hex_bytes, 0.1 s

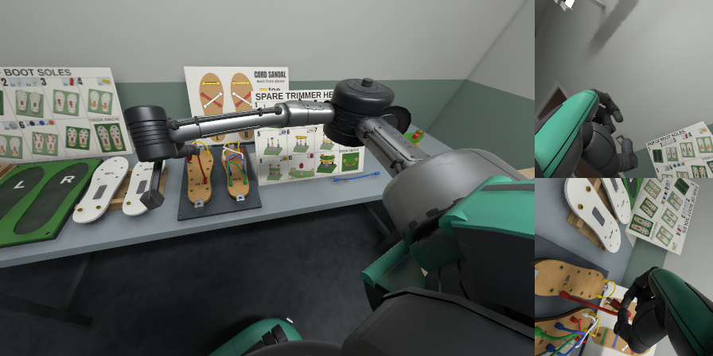R -180 284 383, 35 61 71, -93 14 35, 0, tips 18 37 107, 19 52 108, 7 46 62, -11 44 56, -22 42 51. L -414 -131 164, -38 66 65, 33 76 -57, 15, tips 17 -25 107, 17 -68 108, 7 -43 75, -10 -40 66, -21 -39 60. Base. Head -30 38. Camera 455, 4 70 72, 100 -6 0

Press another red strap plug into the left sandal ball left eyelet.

80E88F8A9800800800FFF80181F7F18057E97EA800800800800800800800800800800800800800800800D71800800800800800800800800800800800800800800800800800800800800
